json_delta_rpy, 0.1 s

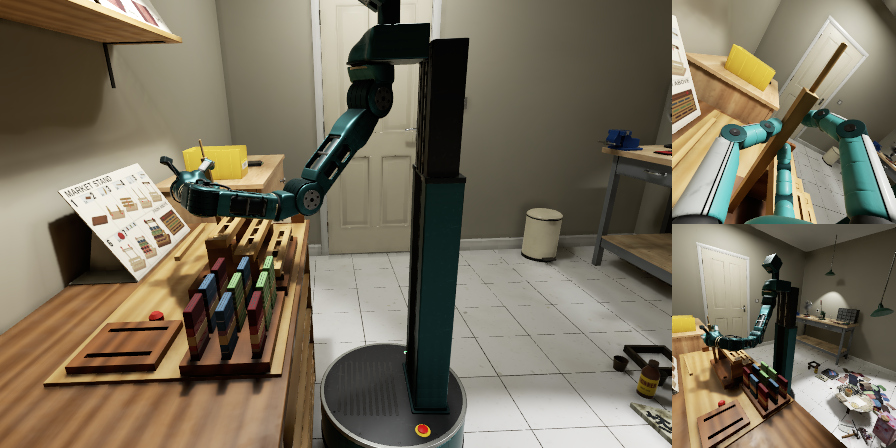R 545 91 265, 3 -100 6, -100 -2 7, 32, tips 0 -11 152, 26 15 153, -27 16 153. Base. Camera 132 1127 472, 5 -95 -32, -100 -4 -3

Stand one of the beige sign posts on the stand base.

{"arm": {"position": {"x": -4.9, "y": -5.7, "z": -1.3}, "rotation": {"roll": 1.2, "pitch": -1.2, "yaw": 0.2}, "grip": 0.12}}
